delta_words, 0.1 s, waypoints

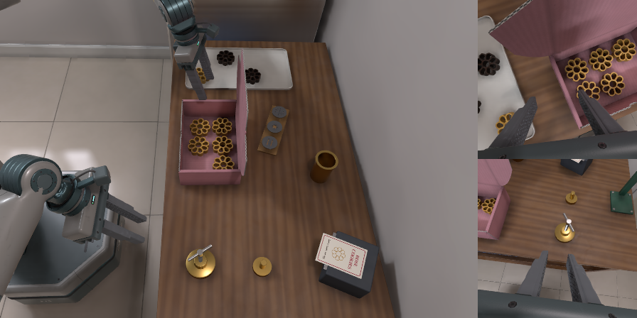R -166 758 293, 50 86 2, 4 0 -100, 35. L -46 833 782, 28 96 -9, -20 -4 -98, 77. Base. Camera 949, 5 85 53, 100 -6 0

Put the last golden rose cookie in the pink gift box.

R right 0 tipaway 0 close 1 L left 25 down 46 away 136 tipaway 3 ccw 14 tipleft 8 B501501500
